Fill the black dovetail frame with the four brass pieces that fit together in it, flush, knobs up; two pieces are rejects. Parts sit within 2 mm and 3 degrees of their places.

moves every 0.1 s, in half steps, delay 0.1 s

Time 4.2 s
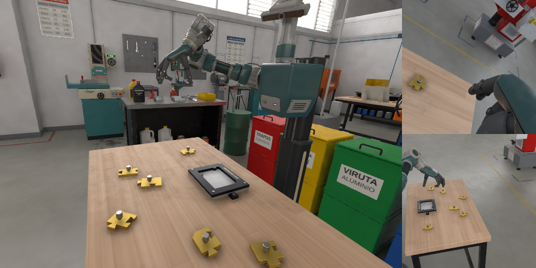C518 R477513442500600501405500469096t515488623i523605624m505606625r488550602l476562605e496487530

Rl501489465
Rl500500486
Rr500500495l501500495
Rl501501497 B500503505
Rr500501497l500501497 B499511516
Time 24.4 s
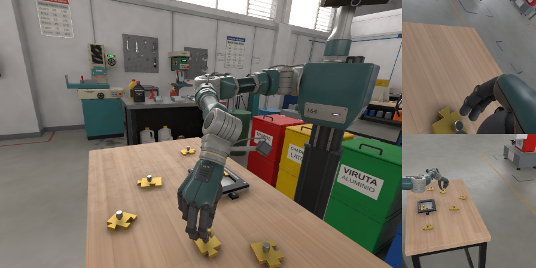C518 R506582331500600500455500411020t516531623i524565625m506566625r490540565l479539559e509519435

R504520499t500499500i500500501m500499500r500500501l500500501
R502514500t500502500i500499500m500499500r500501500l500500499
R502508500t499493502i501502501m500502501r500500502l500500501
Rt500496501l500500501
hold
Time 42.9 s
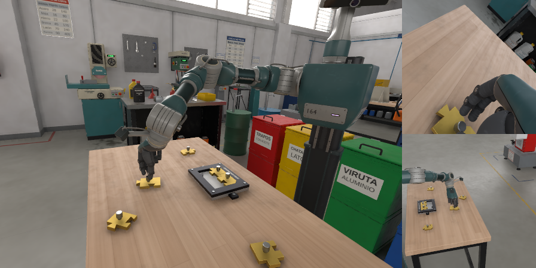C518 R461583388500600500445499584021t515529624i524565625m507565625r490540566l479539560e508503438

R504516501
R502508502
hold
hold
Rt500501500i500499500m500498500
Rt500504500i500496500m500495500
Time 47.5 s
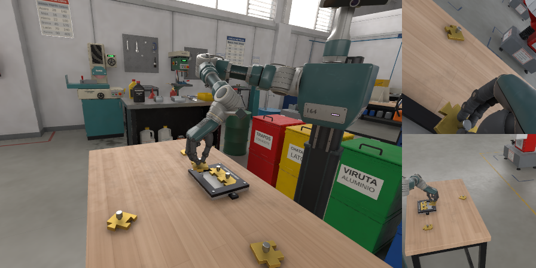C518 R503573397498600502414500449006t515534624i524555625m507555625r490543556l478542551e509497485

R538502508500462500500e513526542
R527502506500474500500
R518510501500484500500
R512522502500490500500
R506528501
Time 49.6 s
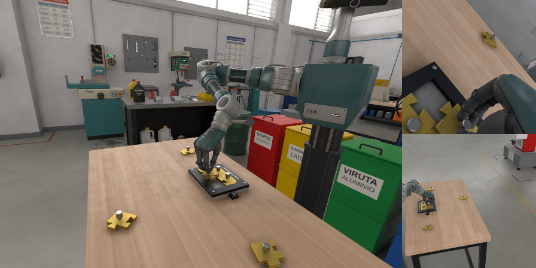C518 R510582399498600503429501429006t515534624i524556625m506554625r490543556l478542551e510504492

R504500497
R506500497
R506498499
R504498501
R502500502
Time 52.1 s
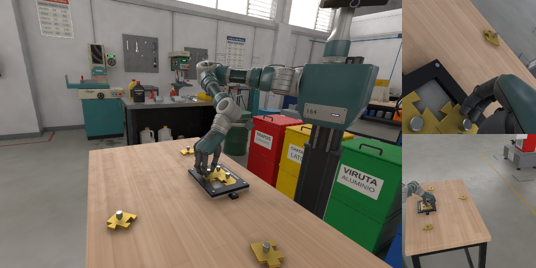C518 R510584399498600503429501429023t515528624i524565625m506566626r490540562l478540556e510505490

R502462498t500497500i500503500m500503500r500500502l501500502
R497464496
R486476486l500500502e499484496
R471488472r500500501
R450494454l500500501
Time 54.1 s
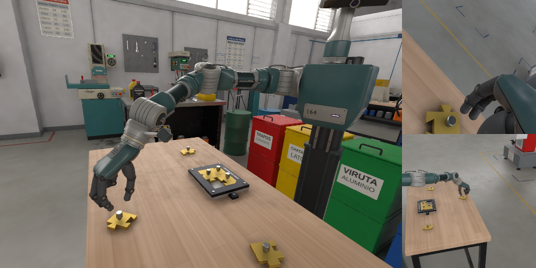C518 R453579349501600501427501431028t515525624i524568625m506568626r490540566l478539559e508508438

hold
hold
R507502495t500502500i500498500m500497500
R512506490t500503499m500498499
R516510489t501508498i500496499m500496498r500500498l501500499
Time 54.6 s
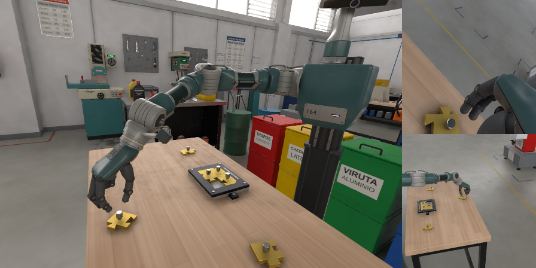C518 R453580348500600500427500431026t515526624i524567625m506567626r490540566l478539559e508509437

R515512491t500501500i500499500m500499500r501500500l501500500
R510516496t500504500i500498500m500497500r500500499
R506520499t500507498i499496499m500496499r500500497l500500498
R504518499t500499500i500499500m501500500r500500501l500500501
R504514499t500496501i500501500m500502501
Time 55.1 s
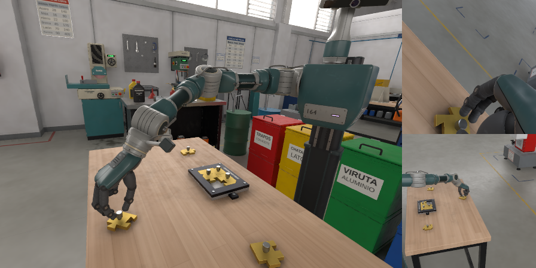C518 R455583346500600500427500431016t515532623i523564625m506563625r490540565l479539558e509511435

R504508501r500500502
hold
hold
Rt500503500i500499500m500497500
Rt500505500i500496500m500495500
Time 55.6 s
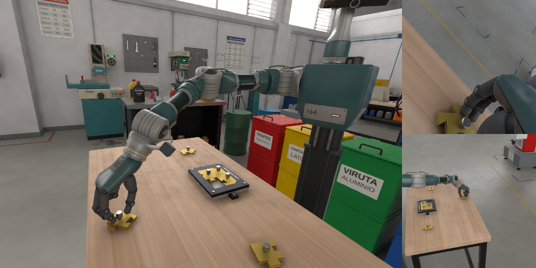C518 R455586346500600500427500431021t515528624i523565625m506565625r490540566l479539560e509512434

Rm500495500
Rt500504500i500496500m500495500
Rt500504500i500496500m500495500
Ri500496500m500495500
Rt500499500i500501500m500494500
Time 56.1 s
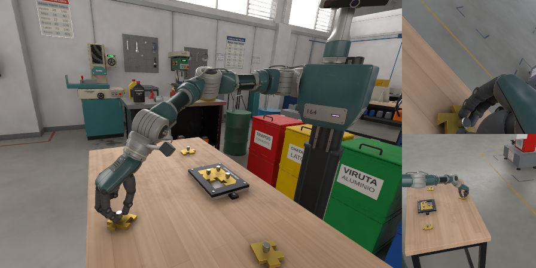C518 R455586346500600500427500431009t515534624i524560625m506557626r490540566l479539560e509512434

Rt500503499i500499499m500498499
Rt501509497i499496498m500497497r500500498l500500498
Rt501512496i499495498m500497497r500500497
R504496499i499496499r500500497l501500497
R504492499t500509497i499495499r500500497
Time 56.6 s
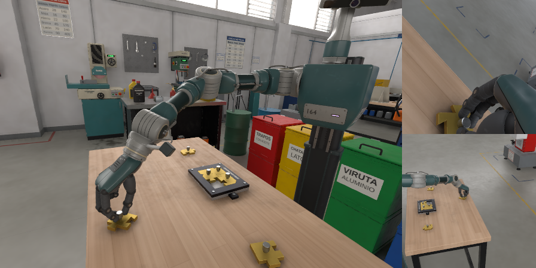C518 R455586346500600500427500431007t516536624i524560625m506555625r490540564l479539558e509512434

R504486499r500500497l501501498
R504474501r500500497l500500498
R504464501
R504456501t501510498i499493498r500500497l500500498
R504456499t501511497m500496499l500501498e502476498
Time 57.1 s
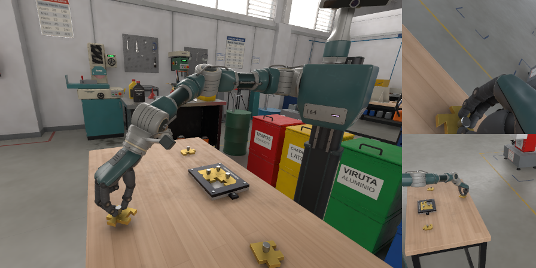C518 R455581346500600500427500431006t515536624i524560625m506555625r490540560l479540555e508510435

R504470499t501513496i499492497m500495498r500501497l500501498e501484494
Rl500501498
Rt501513496i498490497m499495498l500501498
R502498502i498491497r499501499
R504496501500502500500
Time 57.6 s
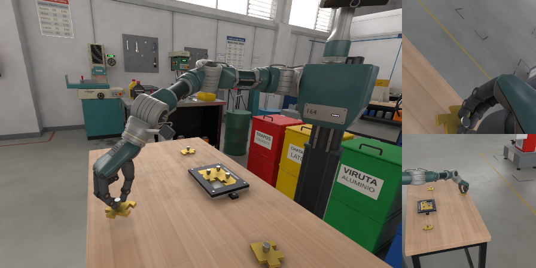C518 R455576346500600500427500431005t515537624i524560626m506554625r490541557l478541551e508506436

R509496505500512500500
R518494509500522500500t502513496i498490497r500502499
R527494514500538500500
R531492517500550500500
R534492519500556500500
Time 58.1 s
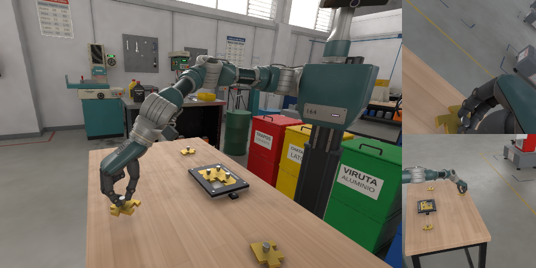C518 R457576348501600500418500443004t515537624i525560626m505552624r490543556l478542551e508503436

R536492520502558500500i497489496m501499500
R536494520502560500500
R536494520502560500500
R536492520502560500500
R536494520502560500500
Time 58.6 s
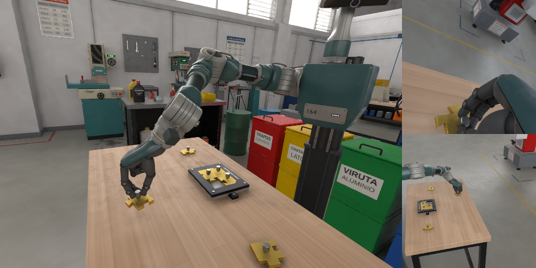C518 R466574353500600499400500497003t515538624i524560626m506552624r490543556l478542551e510497433

R536494520502560500500
R536496520502560500500
R536496520502560500500
R536496520502560500500
R536496520502558498500
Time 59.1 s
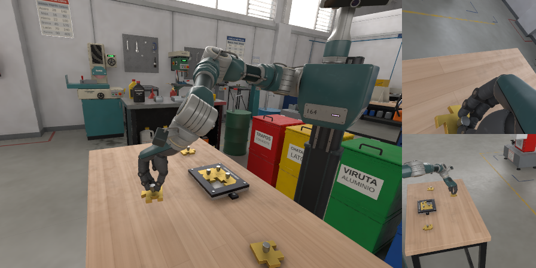C518 R474573358498600499410499544003t515538624i524560626m506552624r490543556l478542551e514497425

R536496520502558498500t503512495i498488495m499500500
R534496521502560500500
R536496520502560500500
R536496520500560500500
R536496520500558500500
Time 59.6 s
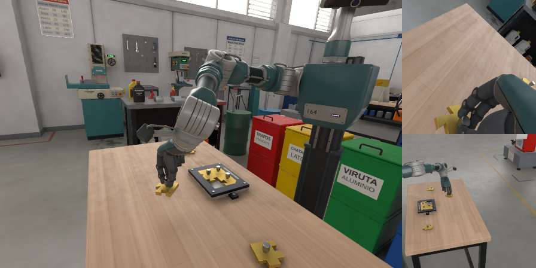C518 R482573363498600500445499584003t515538624i525560625m505552624r490543556l478542551e516500419

R536496520502558500500
R534496521502560498500
R534496521502560500500e503512493
R534498521502558500500e503498495
R536498520500558500500e496500503
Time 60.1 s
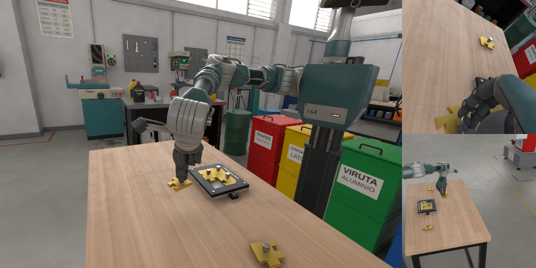C518 R491573369498600502501498600003t515538624i525560625m505552624r490543556l478542551e517503417

R534496519500558500500e492506513
R534498521502560500500t503512496i497487495m501501500e490510522
R534498521502560500500
R534498521500558500500
R534498521500558500500
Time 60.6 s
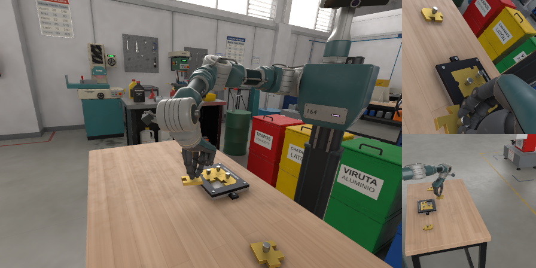C518 R499573374499600503552498585003t515538624i525560625m506553624r490543556l478542551e514503422

R536498520500560498500
R536498520500560498500
R534498521500558500500
R534500521502558500500
R534500521502560498500
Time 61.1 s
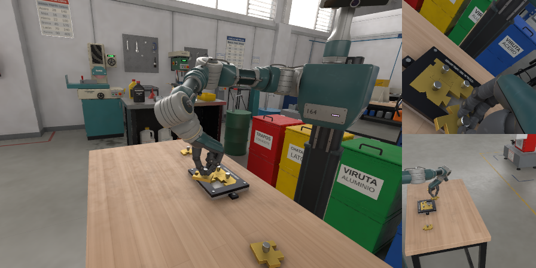C518 R508573379500600503588499548003t515538624i525560625m506553624r490543556l478542551e509504436

R534500521500558498500
R532498519500556500500
R531498517500550500500
R524498512500538500500t504512496m500501501
R518500509500526498500
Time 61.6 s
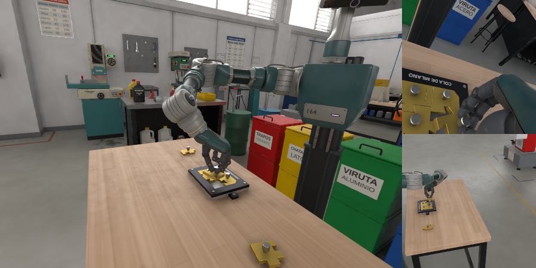C518 R515574384502600503600498500003t515538624i525560625m506553624r490543556l478542551e505504453

R511508504500518498500
R509520503500512500500
R504524501
R504524501
R504514501
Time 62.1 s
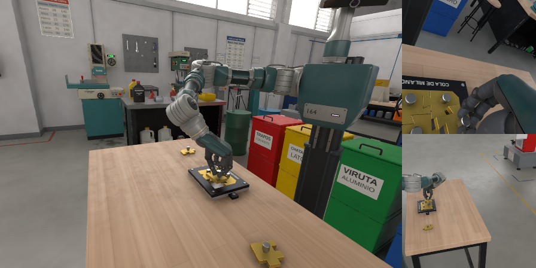C518 R517578385503600503599498488004t515538624i525560625m506553625r490543556l478542551e505505459

hold
hold
R502498500500508500500
R500500500500516498500
R500502500499520496500
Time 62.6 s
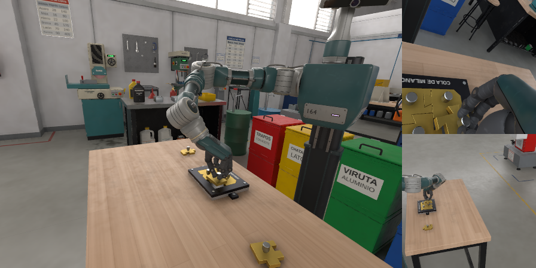C518 R517580385503600503599498485004t515538624i525560625m506553625r490543556l478542551e504506459

R500500500499518496500t505512496
R502498500500512498500
hold
hold
R502498500
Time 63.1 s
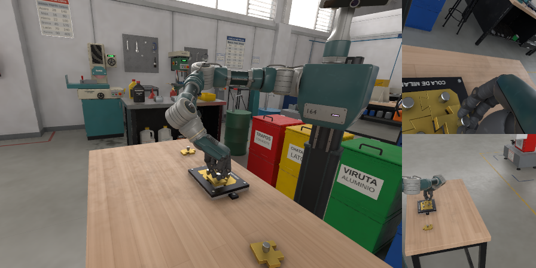C518 R517580385505600502597495475004t516537624i525560625m506553625r490543556l478542551e504507462

hold
R502500500500498500500
R502502500498496500500
R504502499
R504502499
R502502502
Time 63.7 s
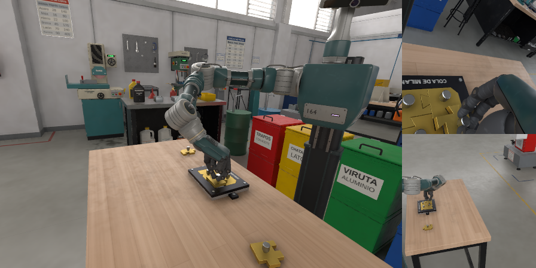C518 R517581385505600501597495476004t516537624i525560625m506553625r490543556l478542551e504507462

hold
R500500500
R502500498i496488496
R504500497
R506500499
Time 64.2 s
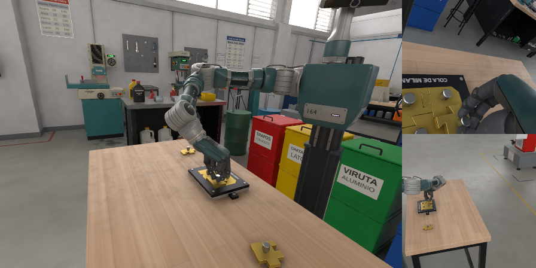C518 R517582385505600501597495476004t516538624i525560625m506553625r490543556l478542551e504508462

hold
R504500501
R502502502
R502506500
R502508500
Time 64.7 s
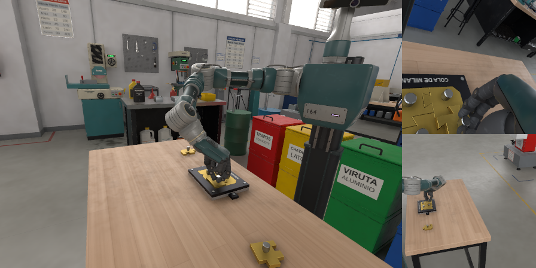C518 R517583385505600501597495476004t516538624i524561626m506553625r490543556l478542551e504508462

R502506500
R502504500
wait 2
Rt502506498i499494498
Rt501500500i500499500m500501500
Rt500499500i500501500
Rt500498500i500501500m500502500
Rt500498500i499502500m500503501
